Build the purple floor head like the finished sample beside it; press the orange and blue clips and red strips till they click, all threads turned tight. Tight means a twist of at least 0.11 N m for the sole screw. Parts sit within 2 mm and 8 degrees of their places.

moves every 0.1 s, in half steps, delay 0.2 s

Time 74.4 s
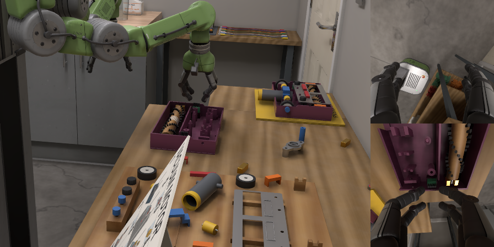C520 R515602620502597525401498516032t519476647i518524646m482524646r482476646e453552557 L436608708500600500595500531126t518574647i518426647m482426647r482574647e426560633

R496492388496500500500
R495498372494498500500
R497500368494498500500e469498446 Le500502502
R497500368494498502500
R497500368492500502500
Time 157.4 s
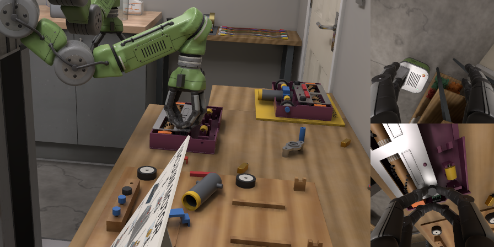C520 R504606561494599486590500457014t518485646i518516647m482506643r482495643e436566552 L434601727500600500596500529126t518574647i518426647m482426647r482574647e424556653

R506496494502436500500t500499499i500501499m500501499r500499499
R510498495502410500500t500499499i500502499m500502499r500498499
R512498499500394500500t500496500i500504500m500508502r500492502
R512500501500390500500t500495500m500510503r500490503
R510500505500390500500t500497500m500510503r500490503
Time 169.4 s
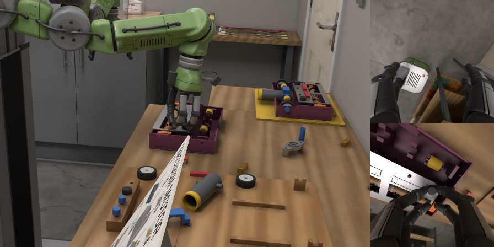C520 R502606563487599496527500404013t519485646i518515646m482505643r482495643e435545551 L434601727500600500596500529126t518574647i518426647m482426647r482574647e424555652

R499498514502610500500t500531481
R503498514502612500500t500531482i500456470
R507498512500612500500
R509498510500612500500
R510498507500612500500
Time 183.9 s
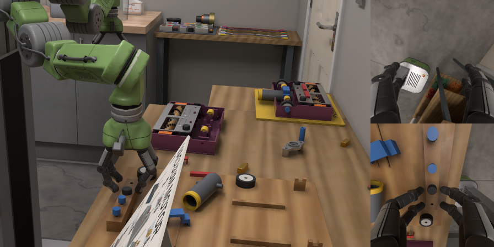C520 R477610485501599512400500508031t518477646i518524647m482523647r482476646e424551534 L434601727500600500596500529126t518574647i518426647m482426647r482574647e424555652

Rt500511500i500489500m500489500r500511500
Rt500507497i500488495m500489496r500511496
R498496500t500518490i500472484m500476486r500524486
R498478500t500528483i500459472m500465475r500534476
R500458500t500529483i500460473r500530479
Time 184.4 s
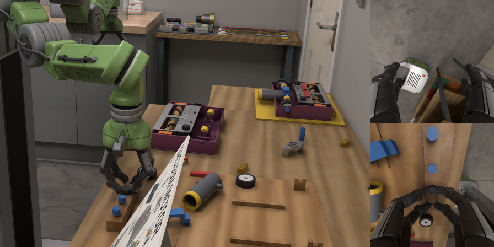C520 R477610484501599512400500508014t518485646i518515646m482506643r482494643e424551534 L434601727500600500596500529126t518574647i518426647m482426647r482574647e424555652

R500448502t500529482i500460473
R504450506500494500500r500529480
R526464529498474498500e508490504
R551482555496452496500e513498511
R570494580496436496500e517500515
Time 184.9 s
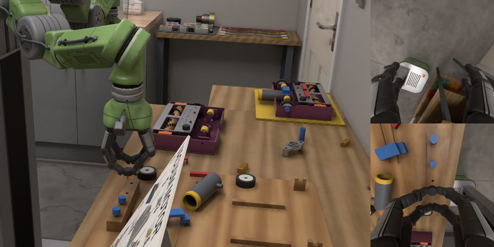C520 R479599487501599511400501500012t518486645i518514646m482505641r482495641e425547534 L434601727500600500596500529126t518574647i518426647m482426647r482574647e424555652

R579498598496428496500
R574500610496430496500
R564498617496432496500
R545500624498434496500
R527500629498436498500
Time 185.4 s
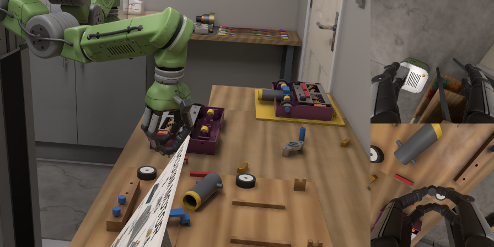C520 R498598513498600505419501441012t518486645i518514646m482505641r482495641e429546540 L434601727500600500596500529126t518574647i518426647m482426647r482574647e424555652

R501500632498436498500
R481498631498434500500
R479498631498430500500
R489500631500428502500
R509502630500426504500
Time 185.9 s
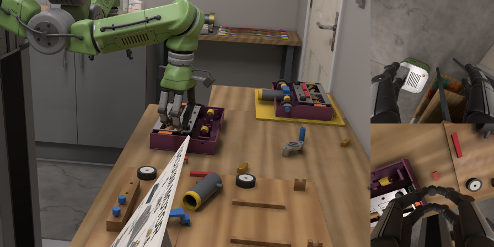C520 R499598549496600500469498405012t518486645i518514646m482505641r482495641e425546547 L434601727500600500596500529126t518574647i518426647m482426647r482574647e424555652

R527500629500424504500
R535500628500424504500
R537500628500424506500
R537498628500424506500
R535498622502428506500
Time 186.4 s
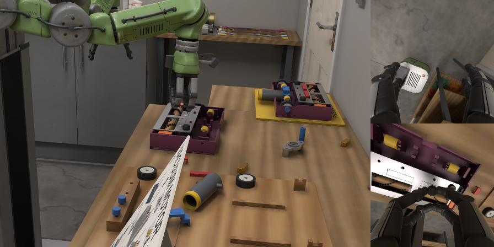C520 R505599583493600494538497408012t518486645i518514646m482505641r482495641e438542557 L434601727500600500596500529126t518574647i518426647m482426647r482574647e424555652

R527504597502442506500
R518508565502458504500
R508506532504476502500
hold
hold
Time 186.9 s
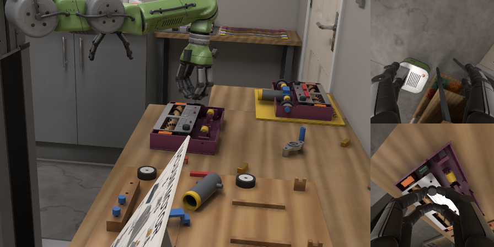C520 R511600606492599490576500435012t518486645i518514646m482505641r482495641e451537571 L434601727500600500596500529126t518574647i518426647m482426647r482574647e424555652

Re502510502
R500498500
hold
R500502500
R500512498498500500500
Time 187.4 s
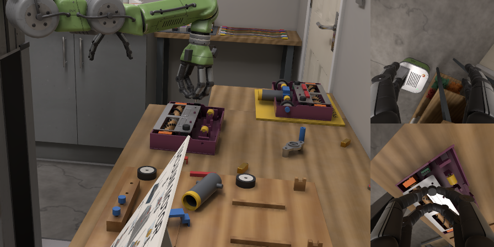C520 R511600606492599491576500435012t518486645i518514646m482505641r482495641e451538571 L434601727500600500596500529126t518574647i518426647m482426647r482574647e424555652

R500522498
R498518498498500500500
R498508500
R498504500
R498504498t500528484i500459472
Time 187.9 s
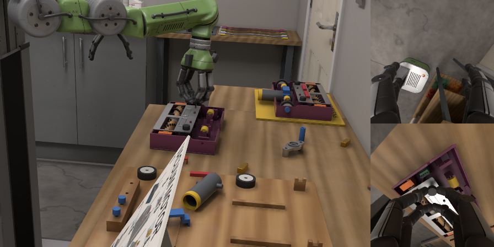C520 R511604606492599489576500435012t518486645i518514646m482505641r482495641e451539571 L434601727500600500596500529126t518574647i518426647m482426647r482574647e424555652

R498504498
R498504498
R498504498
R498504498
R498506498
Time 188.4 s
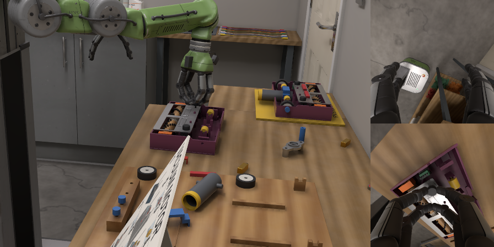C520 R511605606492599489576500435012t518486645i518514646m482505641r482495641e451540571 L434601727500600500596500529126t518574647i518426647m482426647r482574647e424555652

R498506498
R498504498
hold
hold
R498500502500524500500
R494500504500552500500
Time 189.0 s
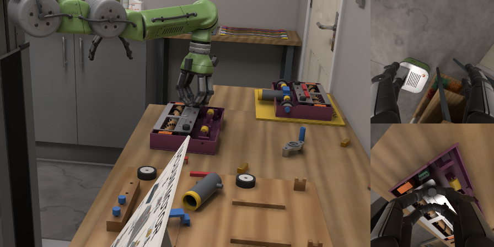C520 R511606606492599490576500435012t518486645i518514645m482505641r482495641e451541571 L434601727500600500596500529126t518574647i518426647m482426647r482574647e424555652

R494500508500580500500
R495500510500602500500
R495500512500612500500
R497500512500612500500
R501500514502614500500
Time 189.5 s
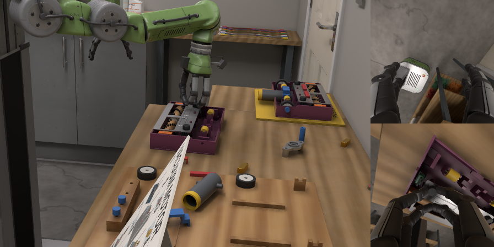C520 R510606608487599497521499402012t518486645i518514646m482505641r482495641e452545570 L434601727500600500596500529126t518574647i518426647m482426647r482574647e424555652

R503500512500614500500
R507500512500612500500
R509500510500612500500
R510500505500614500500
R510500503500614500500
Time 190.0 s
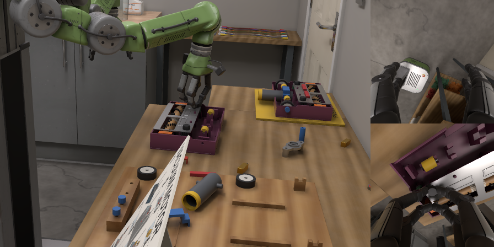C520 R512606612491599509426499433012t518486645i518515646m482505641r482495641e450553568 L434601727500600500596500529126t518574647i518426647m482426647r482574647e424555652

R512500499500614500500
R512500497500614500500
R512500495500614498500
R512500491500614498500
R509500489500614500500
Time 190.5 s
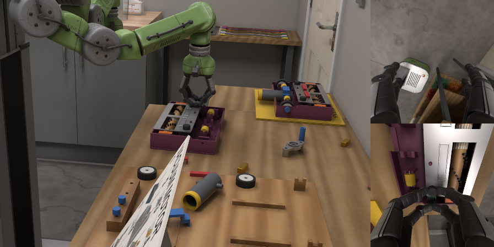C520 R515606613504599512405499532012t518486645i518514646m482505641r482495641e447559567 L434601727500600500596500529126t518574647i518426647m482426647r482574647e424555652

R507500488500614500500
R505500486500614500500
R503500484500614498500
R499500484500612498500
R495500484500612500500
